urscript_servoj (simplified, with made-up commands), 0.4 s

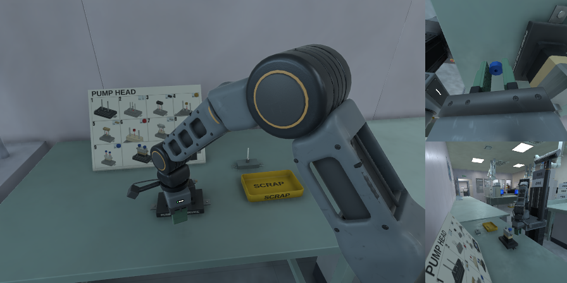R joints -45 32 101 0 47 117, 389 332 59, 1 0 -100, 95 32 1, 24. Torso joints 456. Base. Camera -86 253 544, 87 -3 -49, -5 -100 -2
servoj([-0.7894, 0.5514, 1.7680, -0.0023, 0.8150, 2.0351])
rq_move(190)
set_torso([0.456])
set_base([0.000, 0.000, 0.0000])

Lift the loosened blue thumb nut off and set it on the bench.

servoj([-0.7898, 0.6258, 1.7811, -0.0012, 0.7253, 2.3049])
rq_move(255)
